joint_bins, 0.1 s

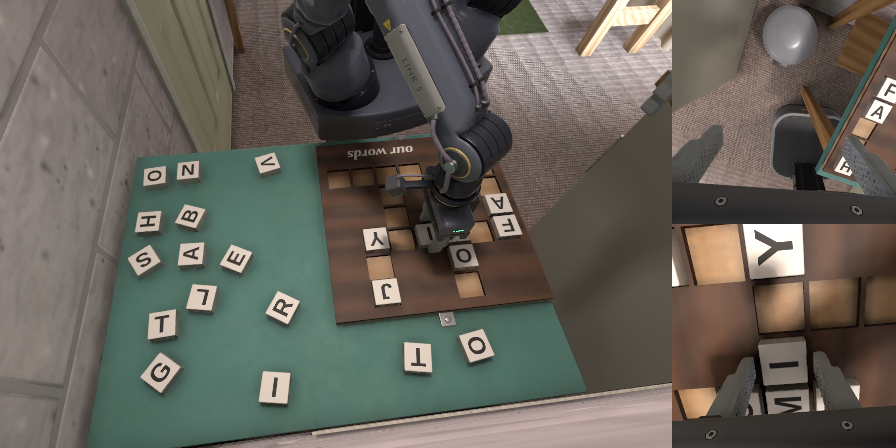R joints -17 36 -10 97 -18 51 126, 483 -154 40, 0 0 -100, -96 27 0, 53. L joints -17 25 -7 73 -17 87 13, 501 201 244, 0 0 -100, 0 -100 0, 110. Torso joints 481. Base. Camera 697 -434 615, -44 20 -88, 38 92 1

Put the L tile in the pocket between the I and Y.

130 123 127 128 128 131 125 123 128 128 128 128 128 128 128 255 128 128 128 128
